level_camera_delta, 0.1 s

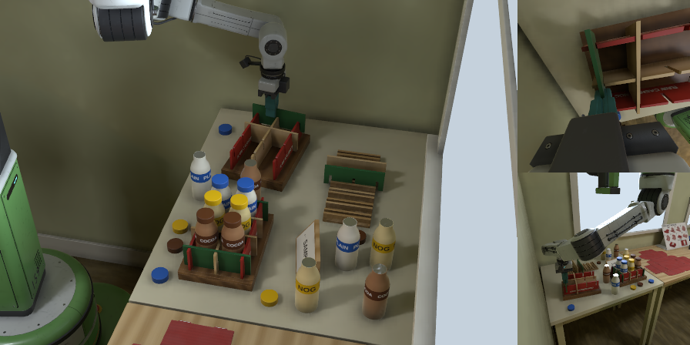R 33 1130 1683, -1 100 1, -36 1 -93, 5. Base. Camera 2029, 0 63 78, 100 0 0

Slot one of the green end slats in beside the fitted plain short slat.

R500501500500500500495 B500500500
